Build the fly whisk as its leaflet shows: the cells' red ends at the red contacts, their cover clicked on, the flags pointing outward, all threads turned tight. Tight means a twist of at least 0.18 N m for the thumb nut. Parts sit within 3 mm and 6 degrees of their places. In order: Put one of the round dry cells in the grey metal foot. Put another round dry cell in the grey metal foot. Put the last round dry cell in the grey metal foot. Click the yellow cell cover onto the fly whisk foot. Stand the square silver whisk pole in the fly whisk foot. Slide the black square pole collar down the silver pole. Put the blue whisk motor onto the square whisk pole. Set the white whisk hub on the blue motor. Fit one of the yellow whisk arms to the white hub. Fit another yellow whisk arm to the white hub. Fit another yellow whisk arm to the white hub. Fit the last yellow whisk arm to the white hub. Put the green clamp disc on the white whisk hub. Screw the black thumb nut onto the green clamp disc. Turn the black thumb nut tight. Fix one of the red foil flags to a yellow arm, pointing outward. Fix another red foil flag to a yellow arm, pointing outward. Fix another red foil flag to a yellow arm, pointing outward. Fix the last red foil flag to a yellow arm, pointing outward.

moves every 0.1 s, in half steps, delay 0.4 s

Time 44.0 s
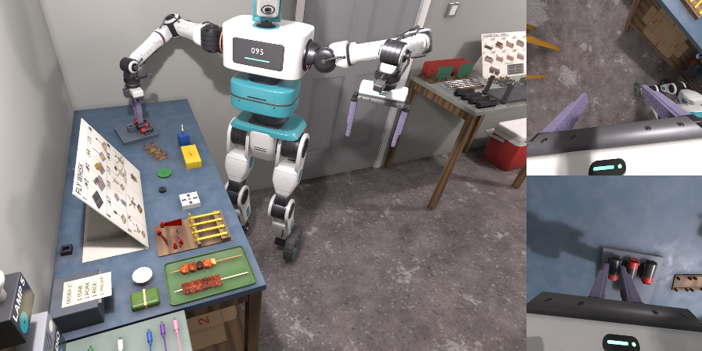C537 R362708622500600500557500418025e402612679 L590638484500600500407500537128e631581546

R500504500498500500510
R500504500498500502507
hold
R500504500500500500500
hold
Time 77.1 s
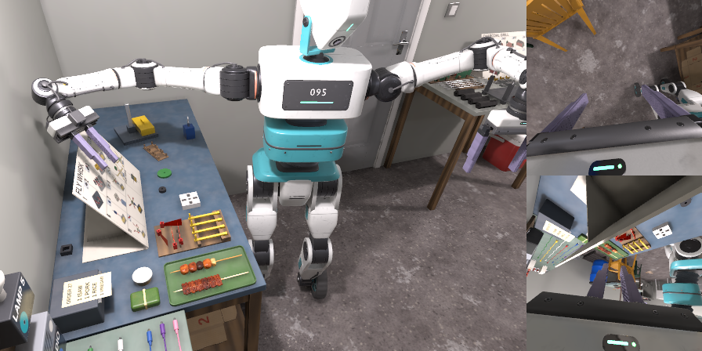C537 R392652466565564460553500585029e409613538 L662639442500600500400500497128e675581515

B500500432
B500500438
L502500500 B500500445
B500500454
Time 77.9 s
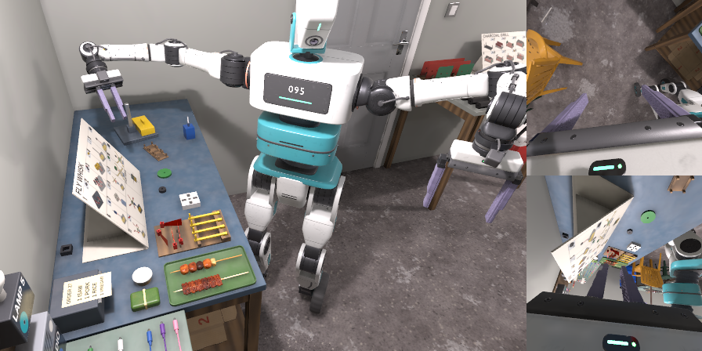C537 R380652530544564437582500557029e424613590 L618638402500600500407500537128e660581463

L502500500
hold
hold
hold
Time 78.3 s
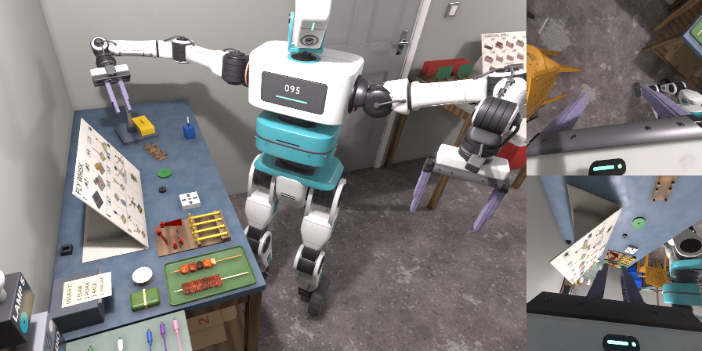C537 R381652538541564435585500553029e427613596 L612638398500600500409500542128e656581458

R506502475507492505485
R515502448514482511500
R518502426522474516500
R520504414525470518500
R521504408525470522500
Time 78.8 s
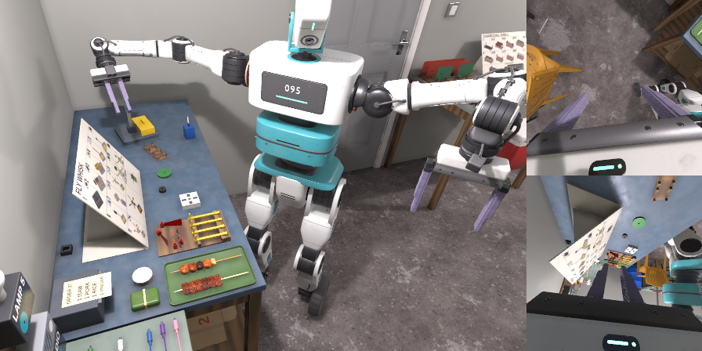C537 R381652537541565436585500553029e427612595 L612638398500600500409500542128e657581458

R521504408522470524500
R519502408520470526500
R517502408518468525500
R517502408518468527500
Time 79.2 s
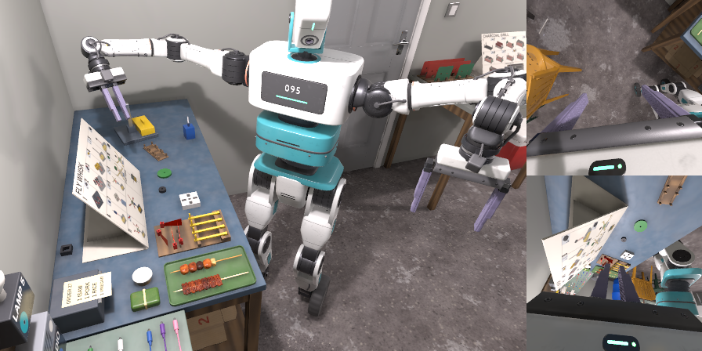C537 R385653520543579457572499570014e419609587 L612638398500600500409500542128e657581458

R518500406515470529500
R516500405513470529500
R514500405513468531500e476486403
R514500403511468532500e484480404
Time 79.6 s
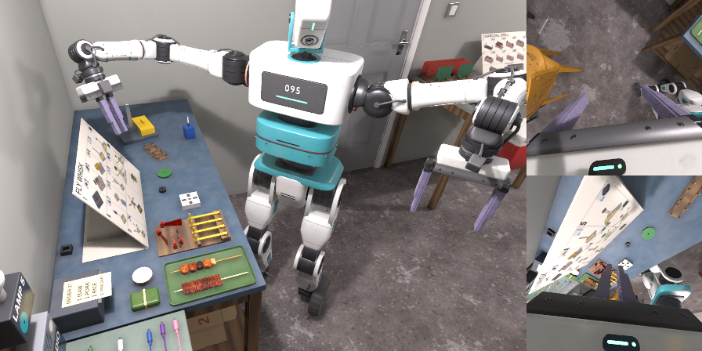C537 R389654502535591477555500583014e412607575 L612638398500600500409500542128e657581458

R514498403509470532500
R512496403507470532500
R513498401505468531500
R513498399501468533500
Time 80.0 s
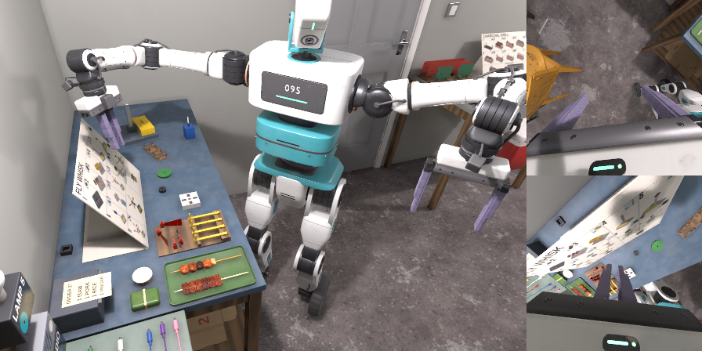C537 R394654479514599496531500595014e404603549 L612638398500600500409500542128e657581458

R513498399498470534500
R513502399498470534500
R513512397497468532500
R512532405495470530500e522504439
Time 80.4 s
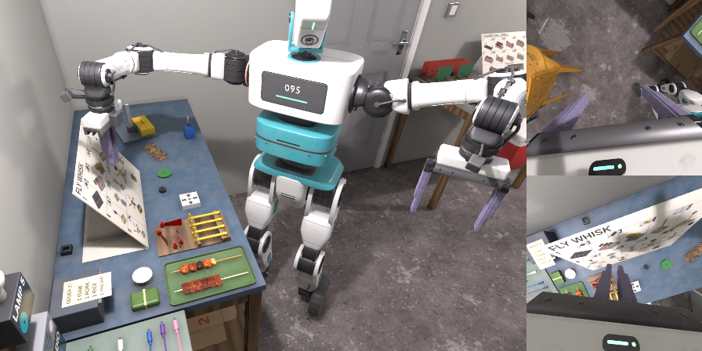C537 R397653457489599502507499600014e406601527 L612638398500600500409500542128e657581458

R510554416494476525500e521514449
R509574433495480519500e516526462
R507586448495484515500
R498590463494488511500
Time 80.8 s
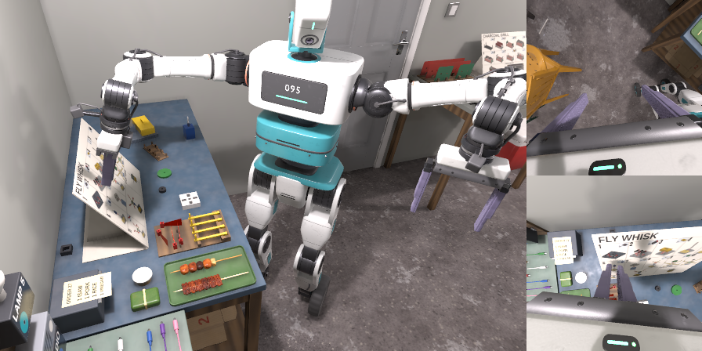C537 R400655434465594495483499599014e411600509 L612639398500600500409500542128e657581458

R490586476495492507500
R478576488497496504500
R470564495
R470552497
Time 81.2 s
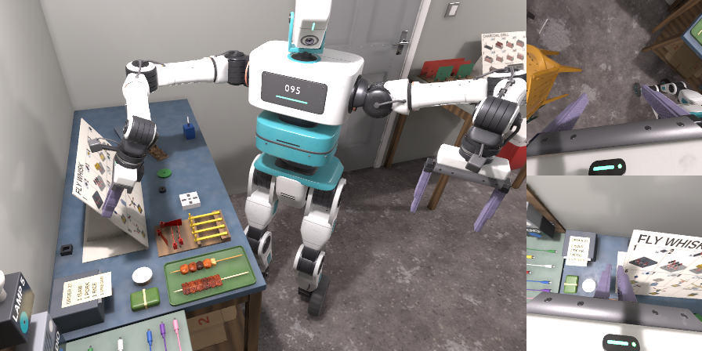C537 R402671420453587486469499595014e415607501 L612638398500600500409500542128e657581458

R474544500
R484526501
hold
hold
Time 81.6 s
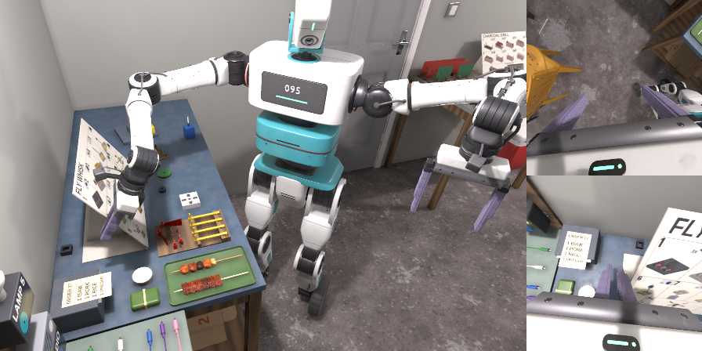C537 R397687417452586484467499594014e416614500 L612638398500600500409500542128e657581458

hold
R496500510
R495500519
R492500525
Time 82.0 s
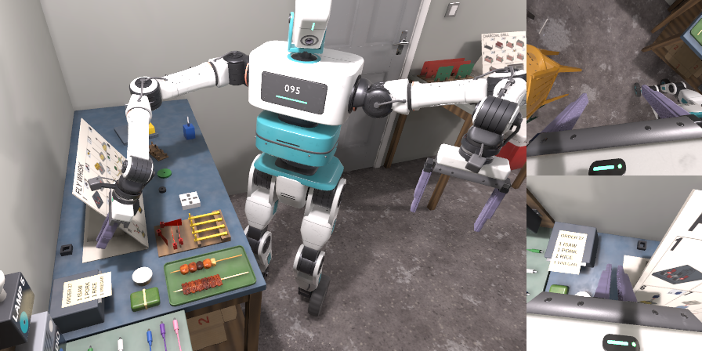C537 R394692417452586483467500594014e416616500 L612638398500600500409500542128e657581458

R489498529
R488500536
R484500546
R481500552500500500500
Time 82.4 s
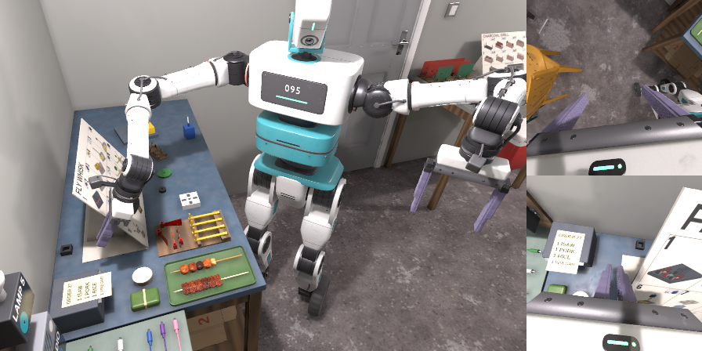C537 R393692420452586483467500594013e414615504 L612638398500600500409500542128e657581458

R481500552
R484502550e485492544
R484502550e486492546
R484500550e488494549
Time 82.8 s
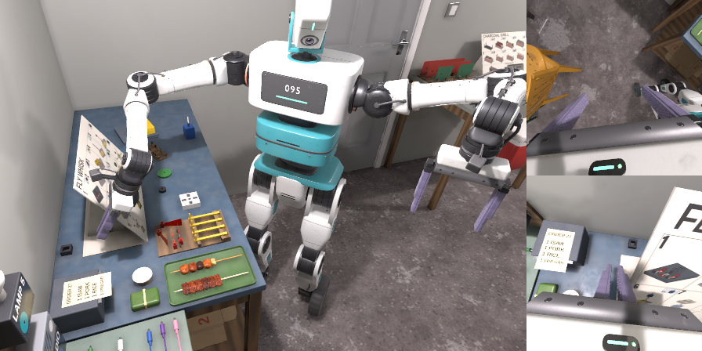C537 R390691428452586483467500594013e410615513 L612639398500600500409500542128e657581458

R484500550e489496551
R482500550e490492545
R482502550e492494545
R484500550
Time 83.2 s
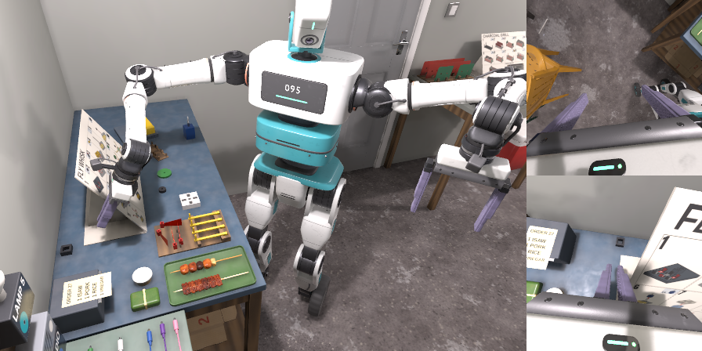C537 R387692438452586483467500594013e407613521 L612638398500600500409500542128e657581458

R484498550
R484500548
R485500540
R492502525
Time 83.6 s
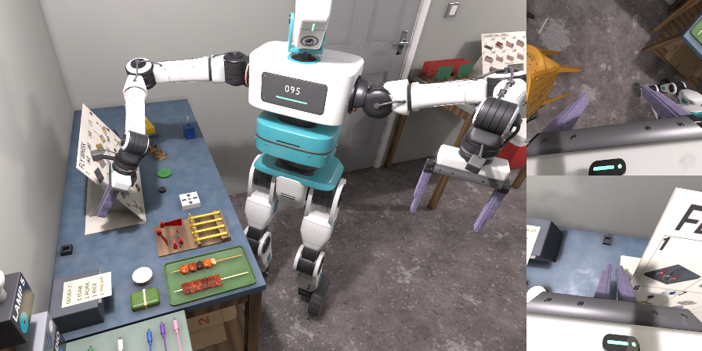C537 R383692450452586483467500594013e404612534 L612639398500600500409500542128e657581458

hold
hold
hold
hold
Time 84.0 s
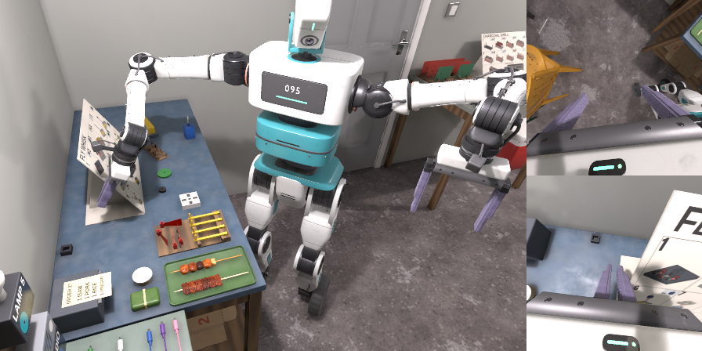C537 R379691459452586483467500594013e404611543 L612638398500600500409500542128e657581458

hold
hold
R500500498
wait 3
R508500479
R513500456
R517500446
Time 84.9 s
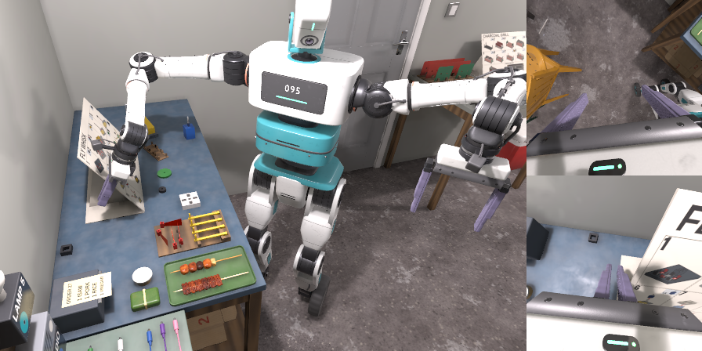C537 R379692460452586483467500594014e404611543 L612638398500600500409500542128e657581458

R517500446
R505502444500500502500
R487508443497500504534
R454516448497502508500
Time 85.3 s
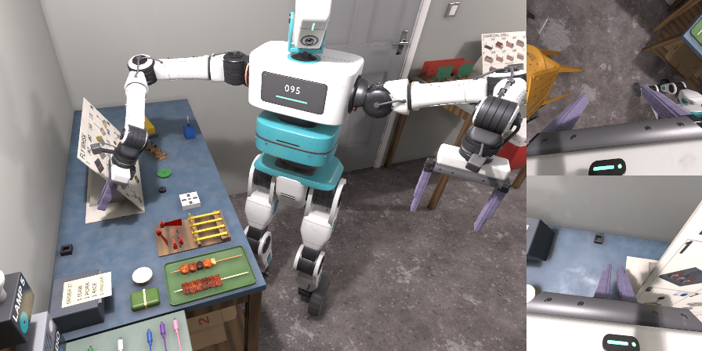C537 R382692452452586483467500594014e404612535 L612639398500600500409500542128e657581458

R426522455496502510500e512512455
R417528460496502510500e513512458
R417528462496502510500
R431534466496502510500
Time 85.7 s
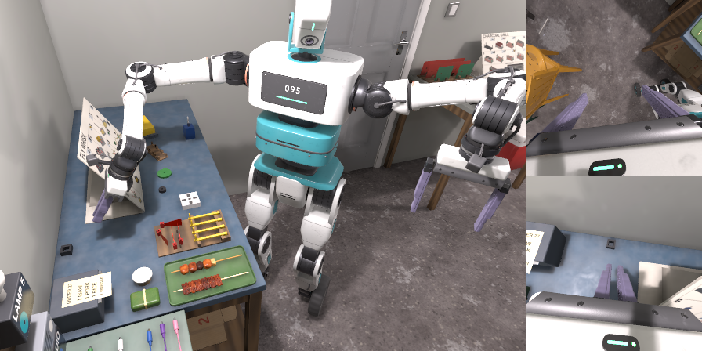C537 R378694440449584483468500595014e406615523 L612638398500600500409500542128e657581458

R446538473497502508500
R466540484497500506500
R485536493
R496524499
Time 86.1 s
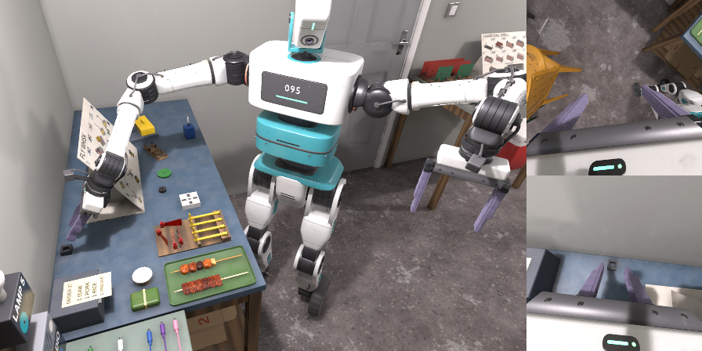C537 R361700431443581482470500595048e410619512 L612638398500600500409500542128e657581458

hold
hold
hold
hold
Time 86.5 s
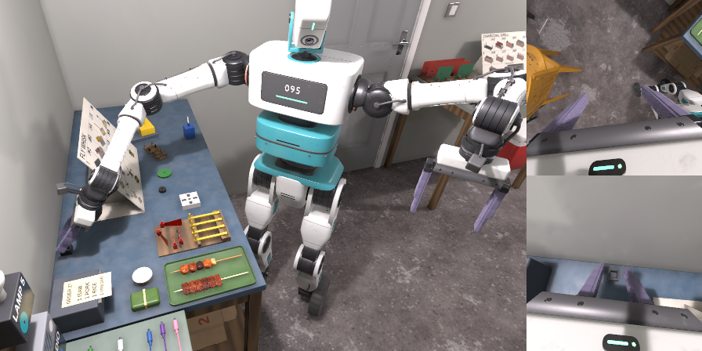C537 R357708429442579481470500595048e413624508 L612638398500600500409500542128e657581458

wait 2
R500504502
R499510504
R499520504
R500526500
R500524498
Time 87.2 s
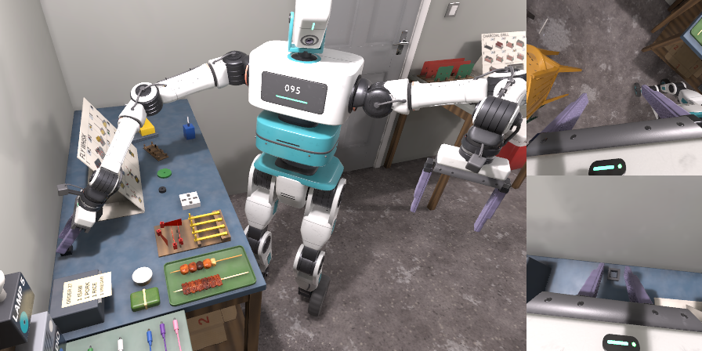C537 R357708429441579481470500595048e413624508 L612638398500600500409500542128e657581458

R500516500
hold
hold
R500500500500500500460
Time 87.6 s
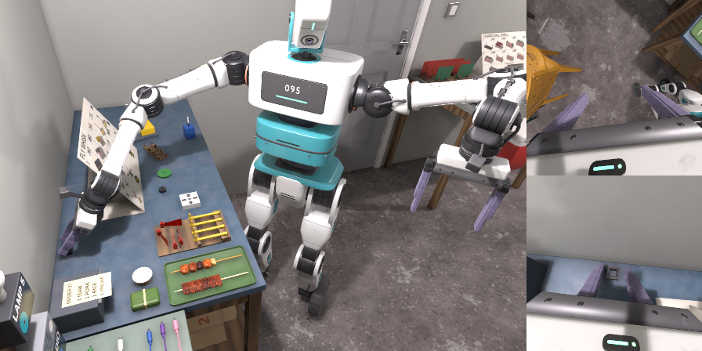C537 R357712429441579481470500595048e414626507 L612638398500600500409500542128e657581458

R500500500500500500460
R500500500500500500460
R500500500500500500460
R500500500500500500490
R500500500500500500490
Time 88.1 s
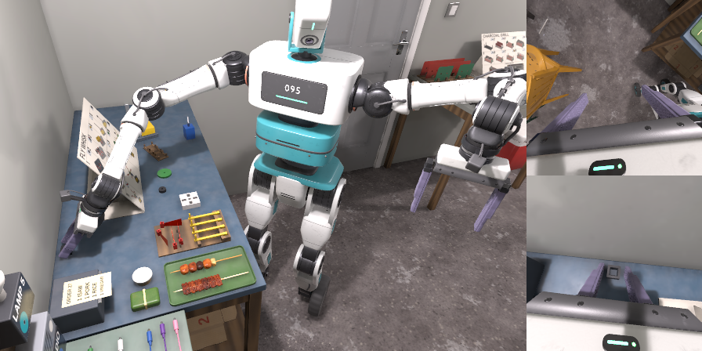C537 R357714429441579481470500595048e415627507 L612638398500600500409500542128e657581458

R500500500500500500490
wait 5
R500476500
R500450502
R501432508
R501424516500502500500
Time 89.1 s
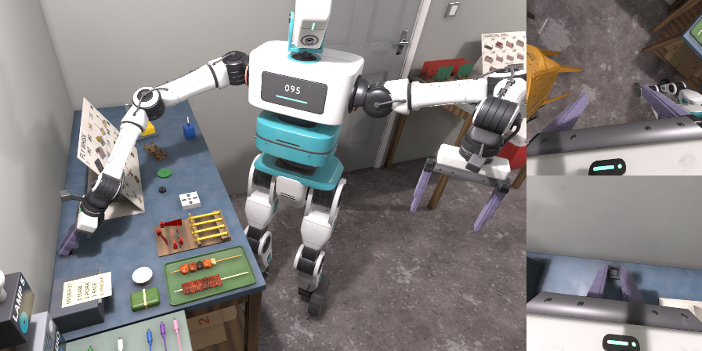C537 R357714429441579481470500595029e415627507 L612638398500600500409500542128e657581458

R499414520502506500500
R498406524502506500500e483448530
R499400528500506500500e484450538
R499398532500508500500e486456538
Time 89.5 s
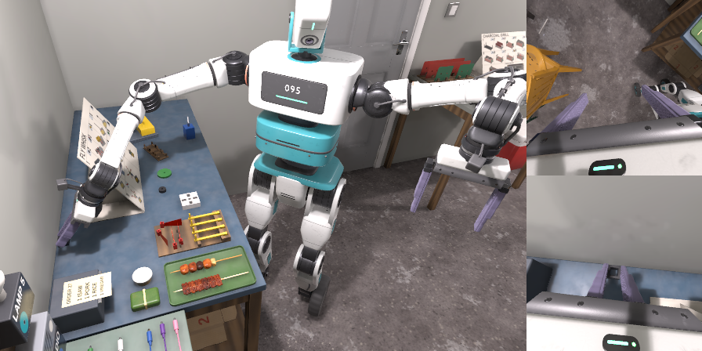C537 R357700431441579481470500595029e410620513 L612638398500600500409500542128e657581458

R498400536500508498500
R499402544502510498500
R499404553502512500500
R500412563500514500500
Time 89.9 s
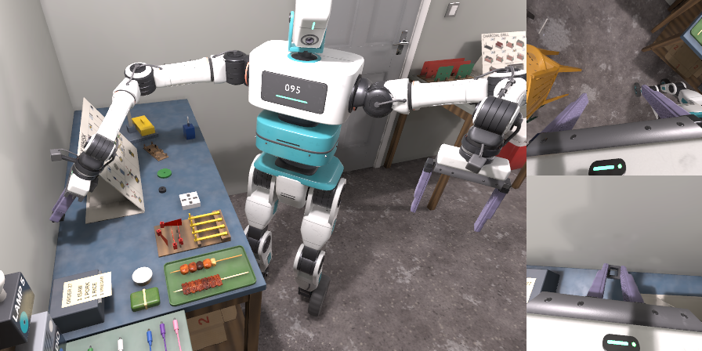C537 R357678437440578484475500597029e407609521 L612638398500600500409500542128e657581458

R498418571500516500500
R497422579502516500500
R499424581502516500500
R498430585500518500500
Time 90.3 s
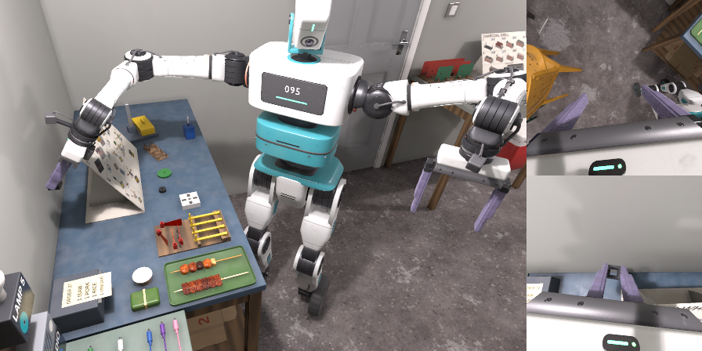C537 R356657449439579489483500598029e405603531 L612638398500600500409500542128e657582458

R499446593500520500500
R499466601502522498500
R498484607502524498500e508502562
R498496611500524500500e511510567
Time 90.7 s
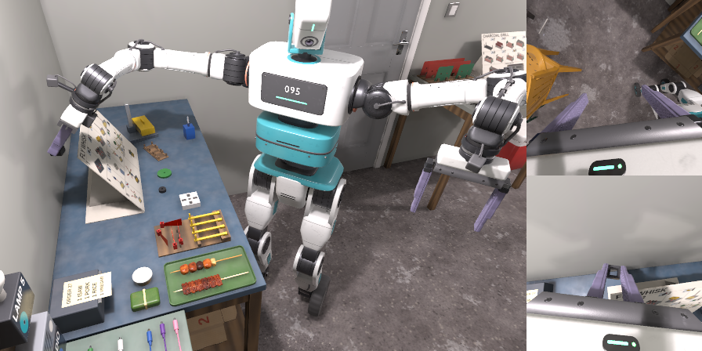C537 R356640467438579496495501600029e404600543 L612638398500600500409500542128e657582458

R499502613500524500500
R499502613502524500500
R500500611502526500500
R500500611500526498500
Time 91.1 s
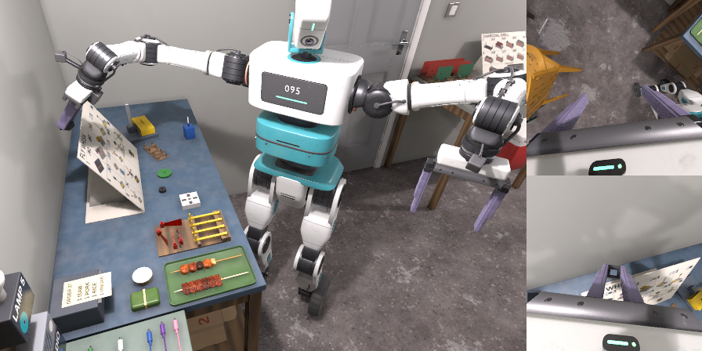C537 R356635490439579507512501599029e406602558 L612638398500600500409500542128e657581458

R500500611500524498500
R499502613502522500500
R502510612502524500500
R502522610500524500500
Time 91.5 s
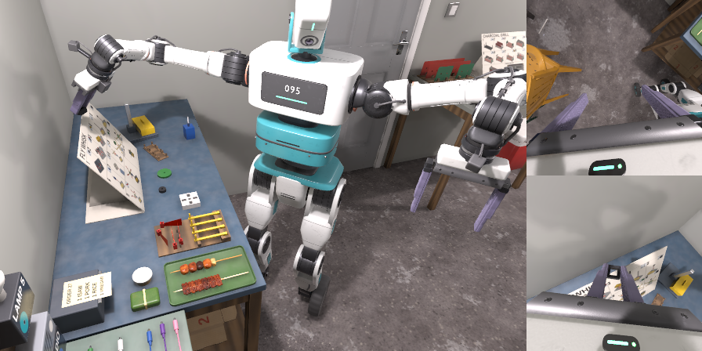C537 R355635515441579518530500595029e411607572 L612639398500600500409500542128e657582458

R501530606500522500500e546512562
R501536604500522500500e549494559
R503540604502522500500e553476560
R503540604502522500500e554478554
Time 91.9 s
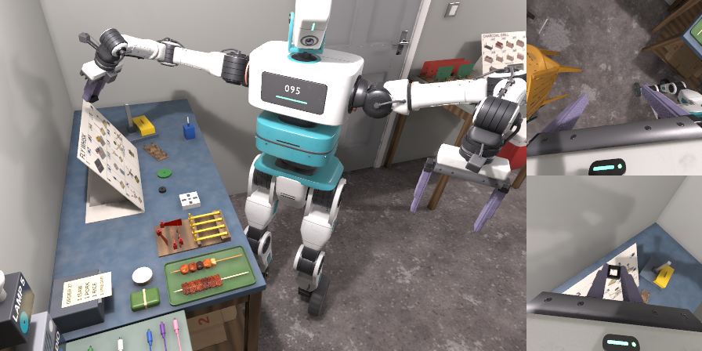C537 R355638540446579528546500589029e418613586 L612638398500600500409500542128e657582458

R501538604500522500500
R501540602498522500500
R503544602500520500500
R503542602500520500500e538508525
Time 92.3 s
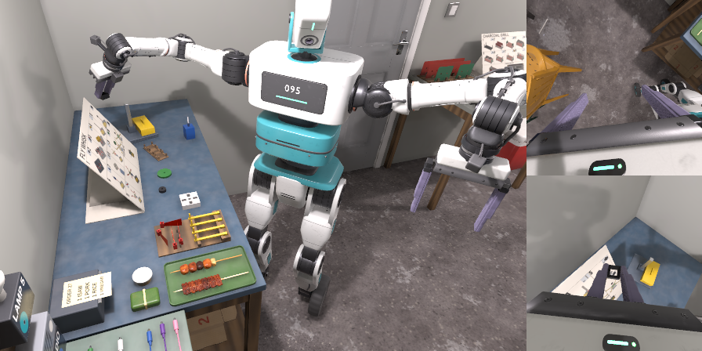C537 R356646563451579538561500579029e430610599 L612639398500600500409500542128e657582458

R502540600500520500500e533514520
R503542594500520500500
R503544582502518500500
R501546565502514500500
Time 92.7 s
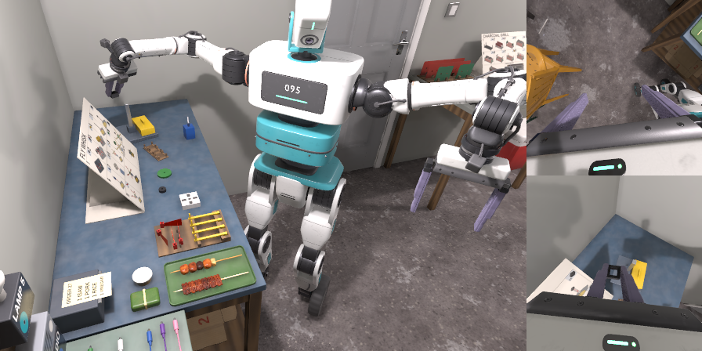C537 R356656586458579545573500569029e440611606 L612638398500600500409500542128e657581458

R502546539500508500500
R503542519
R501524506
R500508500
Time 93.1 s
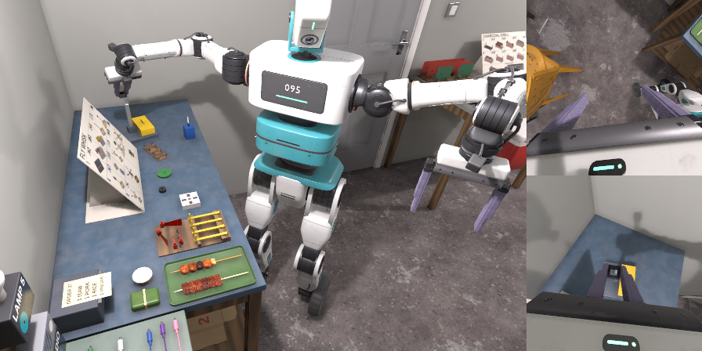C537 R356666604464579550581500558029e444612609 L612638398500600500409500542128e657581458

hold
hold
hold
hold
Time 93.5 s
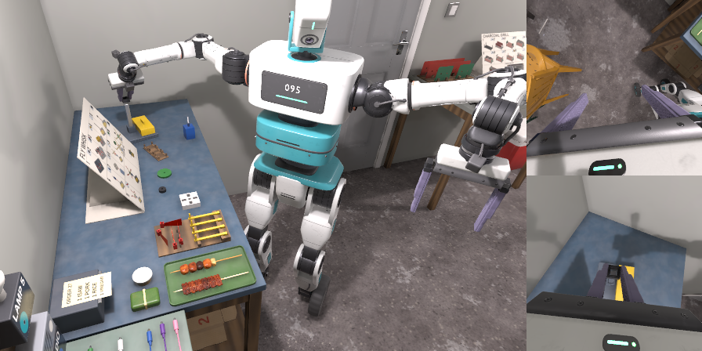C537 R356672607465579550582500557029e445613609 L612638398500600500409500542128e657581458

hold
R500502502500502500500
R497506504
R498512502e502510500
R500516500500500502500
R502516500
R500514500
R500508500
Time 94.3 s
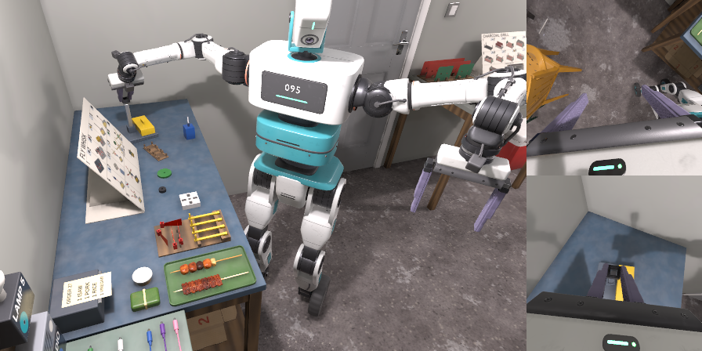C537 R356672607466579551583500556029e445614609 L612638398500600500409500542128e657581458

hold
R500500500
hold
hold
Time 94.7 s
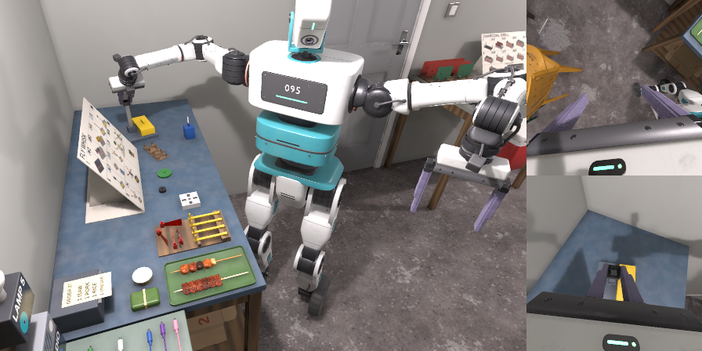C537 R356676607465579551583501556029e445614609 L612638398500600500409500542128e657581458

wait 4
R500524502
R498548502
R498556500
R500556500e495516495
R500556500e491520492
R500554500e491518492
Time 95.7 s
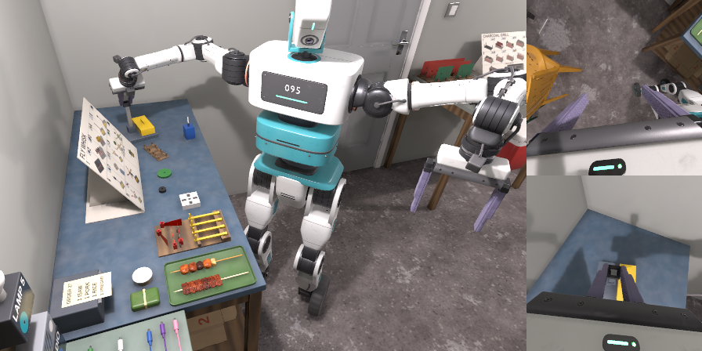C537 R356680608465579551583500556029e444615608 L612639398500600500409500542128e657581458

R500554498
R500552500
R500538500
R500520500
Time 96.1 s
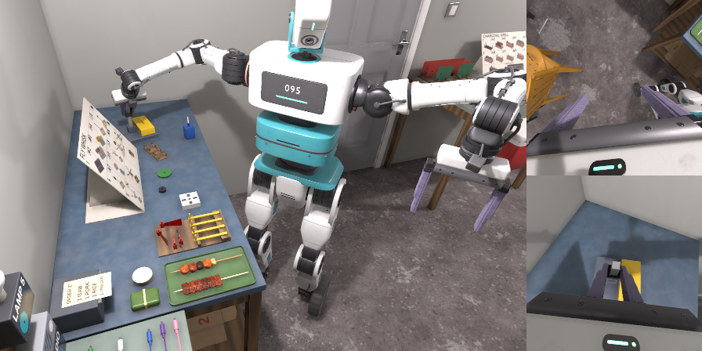C537 R355692608465579551583500556029e443619607 L612638398500600500409500542128e657581458

R500508500
hold
hold
R500502502500500500514
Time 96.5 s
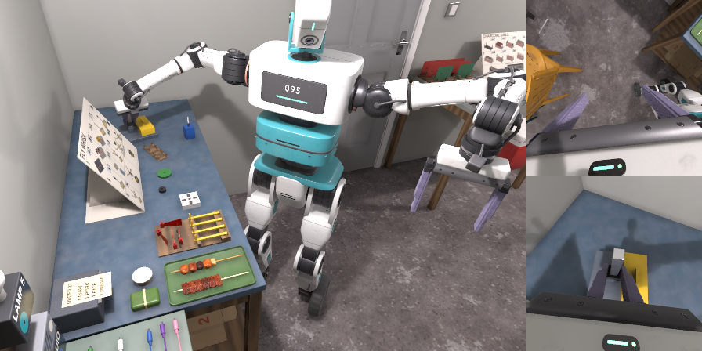C537 R356701607465579551583501556029e441620606 L612638398500600500409500542128e657581458

hold
hold
hold
hold
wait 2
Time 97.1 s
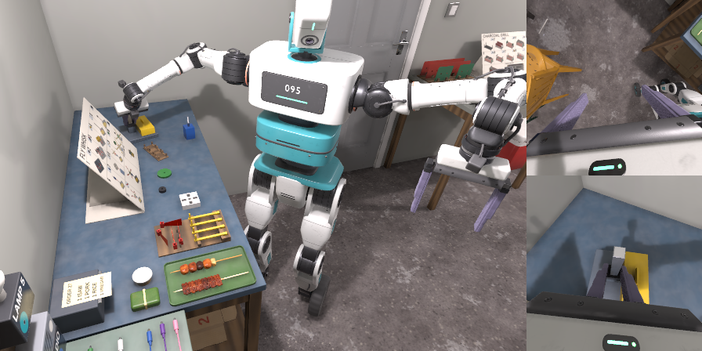C537 R356702607465579551583501556037e441620606 L612639398500600500409500542128e657581458

hold
R500470500
R500436500e512486510
R502410498e518484513
R500398498500498500500e516474513
R492396488500484498500e518472513
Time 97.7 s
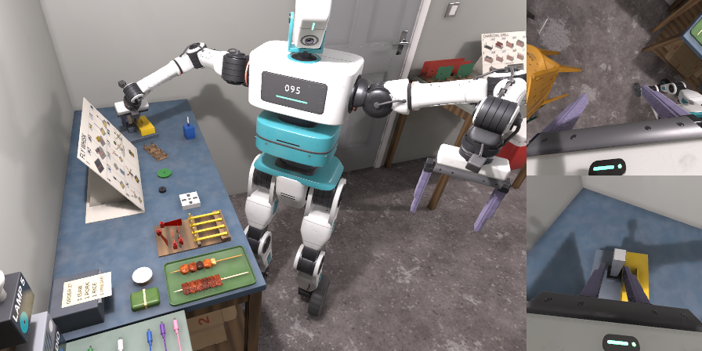C537 R356701608465579551583501556043e441621606 L612638398500600500409500542128e657581458

R486406475499464496471e530478517
R481438458497444495500e536484518
R476470447497430495500e536492516
R475490443497426495500e532496513
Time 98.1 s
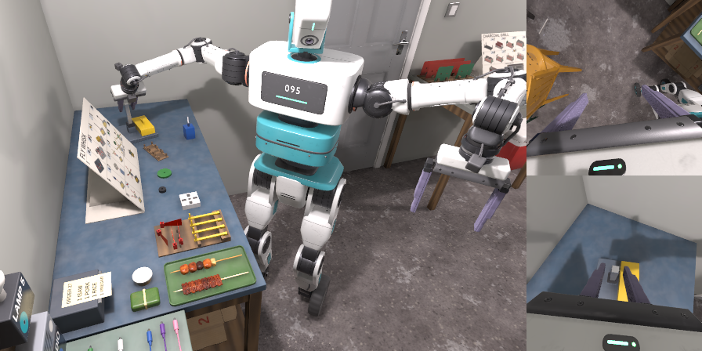C537 R355678606462579548579501561043e446615609 L612638398500600500409500542128e657581458

R477502441497424493500e519502507
R479510442499422494500
R479520442499424494500
R481542444499430494500e479520490
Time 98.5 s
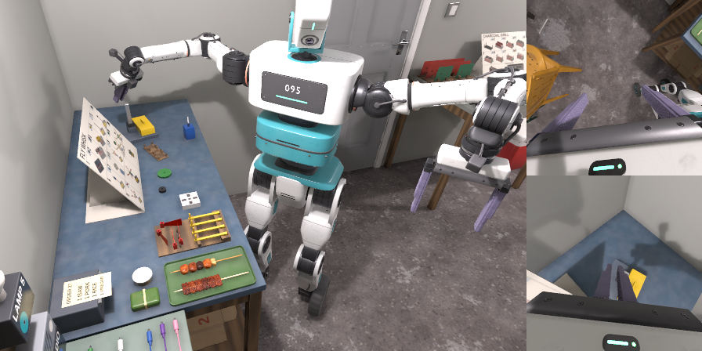C537 R351669597449582528548500588014e451613612 L612638398500600500409500542128e657581458

R479562444501438494500
R475568455500458498500
R473562469500480500500
R475554480
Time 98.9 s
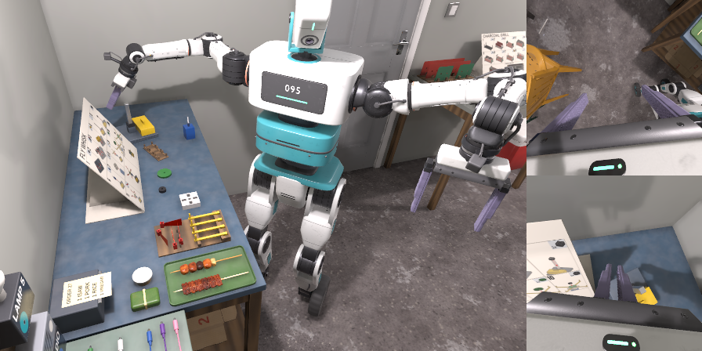C537 R346674583448585493486500599014e452614612 L612638398500600500409500542128e657581458

R478544484
R488526490e484512489
Re495510495
hold
